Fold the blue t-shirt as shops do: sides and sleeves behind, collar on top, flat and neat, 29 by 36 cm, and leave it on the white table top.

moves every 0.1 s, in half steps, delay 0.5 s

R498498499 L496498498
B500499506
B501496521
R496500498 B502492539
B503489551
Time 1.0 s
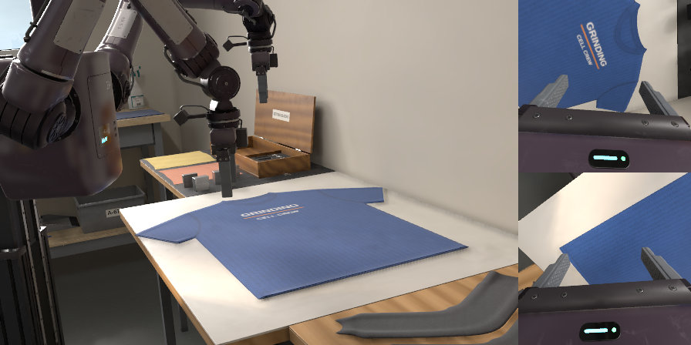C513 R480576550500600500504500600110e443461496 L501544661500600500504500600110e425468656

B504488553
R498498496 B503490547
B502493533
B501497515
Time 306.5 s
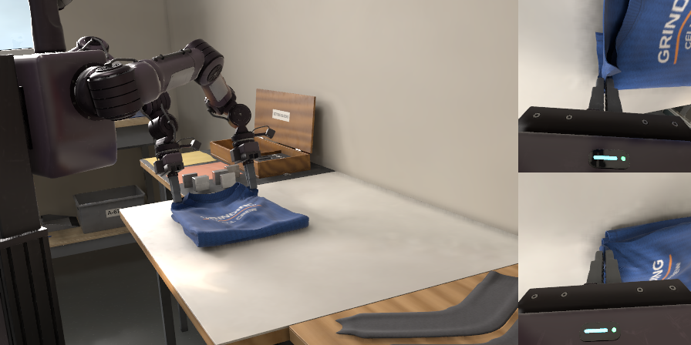C513 R489610678512596473537470412003e463513629 L435610656513594469536467413002e373504712

R498506499 L499508502488500495500
R498506501 L498508501486500496500
R498508499 L498508501486500494500
R498508499 L499506502486500494500
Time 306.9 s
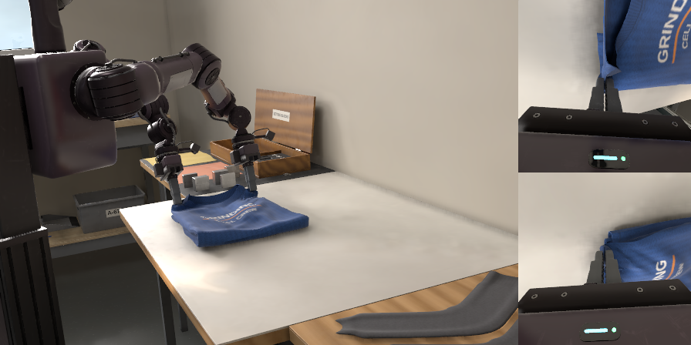C513 R489612679511595472536470412003e461515631 L435612657516592463535460415002e370506714

R498506499498500499500 L499506502488500493500
R498506499 L498506501488500495500e480526510
R498504499 L496506499488500495500
R499504496 L498504501488500495500e479528508
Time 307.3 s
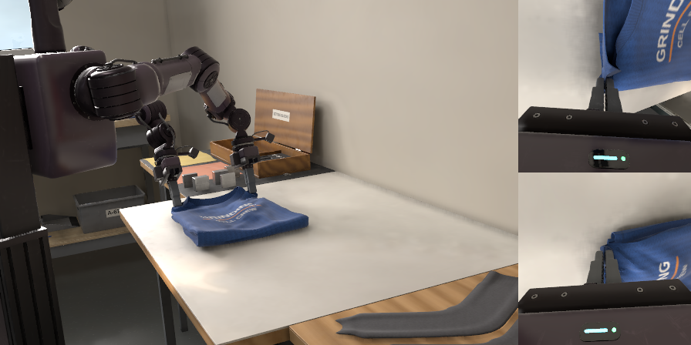C513 R488614679511595472536470412003e460517632 L435614657519586453533449420002e365510716

R498504494 L500504500488500495500
R498504494 L499504498491500496500
R499504496 L499502498493500496500
L498502499493500498500
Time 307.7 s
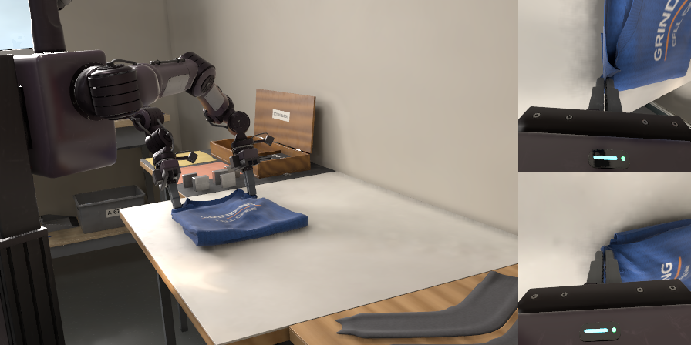C513 R488615680512595471536468412003e457520633 L435616658523580445531441426002e360515719

L498502501496500499500
R498500494 L499500498
hold
hold
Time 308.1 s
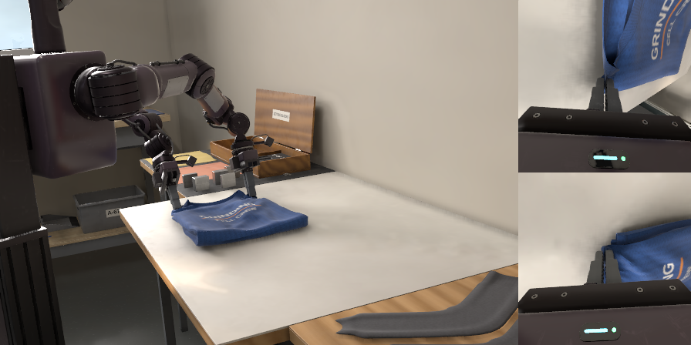C513 R488617680512595471536468412003e457521634 L434617658526575439529434431002e356520720

hold
hold
R498500499502500501500 L500500500498500499500
R498502501504500501500 L499500502
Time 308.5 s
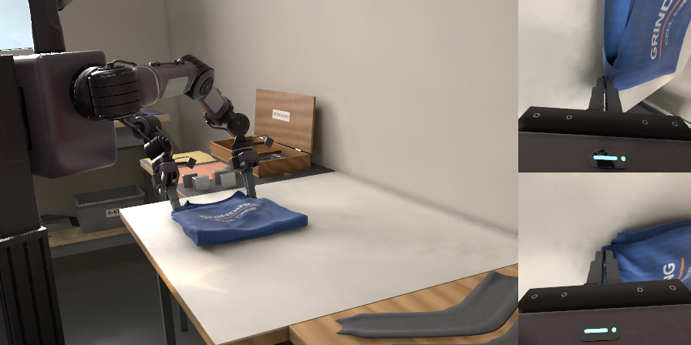C513 R488617680512595471536468412003e456522634 L434617659526573437528432433002e355522720

R496502501504500501500 L497502503496500499500
R497502503505498503500 L499502502495500497500
R497502503505498503500 L499500502
R496502501504500501490 L499500502498500499500
R498502499504500501500 L499500502
hold
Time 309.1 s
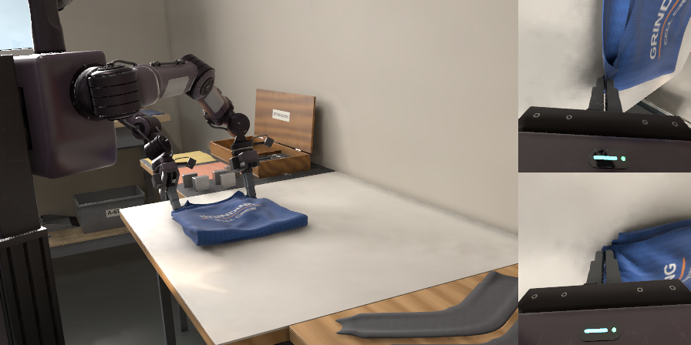C513 R488617681512595472536470412003e457522634 L434617659527572436528431433002e354522720

hold
hold
hold
hold
